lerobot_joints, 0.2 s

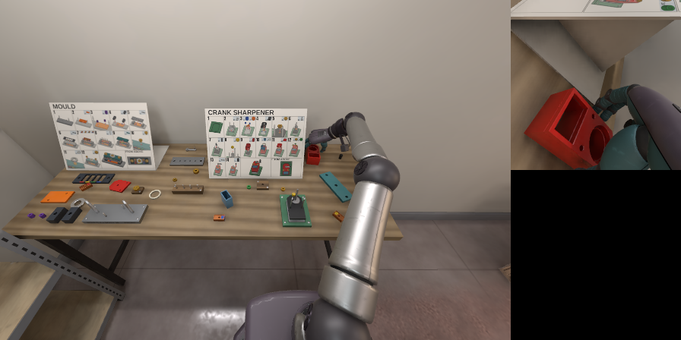R joints 27 69 26 30 17 72 -112, 763 -132 822, 34 -5 -94, 14 99 0, 70, tips 15 4 125, 24 89 126, 6 89 125, -10 40 66, -21 39 60. Torso joints 529. Base. Head 0 45. Camera 25 153 1417, 71 0 -71, 0 -100 0
{"j1.pos": 27.3, "j2.pos": 69.5, "j3.pos": 26.1, "j4.pos": 30.5, "j5.pos": 16.6, "j6.pos": 72.4, "j7.pos": -112.1, "grip.pos": 73, "thumb_x.pos": 15.2, "thumb_y.pos": 4.4, "thumb_z.pos": 124.6, "index_x.pos": 23.8, "index_y.pos": 89.2, "index_z.pos": 125.6, "middle_x.pos": 6.2, "middle_y.pos": 89.0, "middle_z.pos": 125.4, "ring_x.pos": -9.8, "ring_y.pos": 40.2, "ring_z.pos": 66.1, "little_x.pos": -21.2, "little_y.pos": 39.2, "little_z.pos": 59.5, "t1.pos": 528.7, "forward.pos": 0.0, "left.pos": 0.0, "turn_left.pos": 0.0, "pan.pos": 0.1, "tilt.pos": 44.8}

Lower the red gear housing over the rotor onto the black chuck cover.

{"j1.pos": 27.3, "j2.pos": 69.6, "j3.pos": 26.1, "j4.pos": 30.1, "j5.pos": 16.5, "j6.pos": 72.6, "j7.pos": -112.1, "grip.pos": 66, "thumb_x.pos": 15.2, "thumb_y.pos": 8.4, "thumb_z.pos": 124.6, "index_x.pos": 23.8, "index_y.pos": 85.2, "index_z.pos": 125.6, "middle_x.pos": 6.2, "middle_y.pos": 84.0, "middle_z.pos": 125.4, "ring_x.pos": -9.8, "ring_y.pos": 40.4, "ring_z.pos": 66.6, "little_x.pos": -20.9, "little_y.pos": 39.2, "little_z.pos": 60.3, "t1.pos": 528.7, "forward.pos": 0.0, "left.pos": 0.0, "turn_left.pos": 0.0, "pan.pos": 0.1, "tilt.pos": 44.8}
